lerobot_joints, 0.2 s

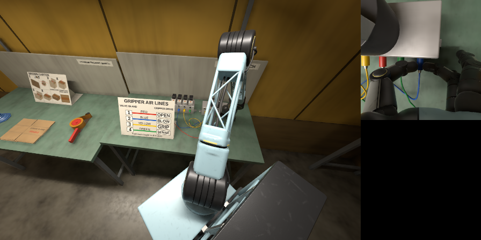R joints 54 47 -17 110 88 25 -8, 396 -632 867, 37 -23 -90, -72 -68 -12, 9, tips 0 -18 159, 30 94 176, 0 14 160, -30 94 176. Torso joints 560. Base. Camera 0 156 1709, 52 -41 -75, -62 -78 0
{"j1.pos": 54.1, "j2.pos": 47.0, "j3.pos": -17.0, "j4.pos": 110.2, "j5.pos": 88.5, "j6.pos": 25.4, "j7.pos": -8.2, "grip.pos": 6, "thumb_x.pos": 0.0, "thumb_y.pos": -18.4, "thumb_z.pos": 158.8, "index_x.pos": 30.3, "index_y.pos": 94.0, "index_z.pos": 176.2, "middle_x.pos": 0.0, "middle_y.pos": 13.7, "middle_z.pos": 160.4, "ring_x.pos": -30.3, "ring_y.pos": 94.0, "ring_z.pos": 176.2, "t1.pos": 560.3, "forward.pos": 0.0, "left.pos": 0.0, "turn_left.pos": 0.0}

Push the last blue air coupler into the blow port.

{"j1.pos": 53.9, "j2.pos": 47.3, "j3.pos": -17.0, "j4.pos": 109.4, "j5.pos": 88.0, "j6.pos": 25.4, "j7.pos": -7.3, "grip.pos": 0, "thumb_x.pos": 0.0, "thumb_y.pos": -0.4, "thumb_z.pos": 147.3, "index_x.pos": 30.3, "index_y.pos": 93.9, "index_z.pos": 176.5, "middle_x.pos": 0.0, "middle_y.pos": -15.3, "middle_z.pos": 139.4, "ring_x.pos": -30.3, "ring_y.pos": 94.7, "ring_z.pos": 176.0, "t1.pos": 560.3, "forward.pos": 0.1, "left.pos": -0.1, "turn_left.pos": 0.0}
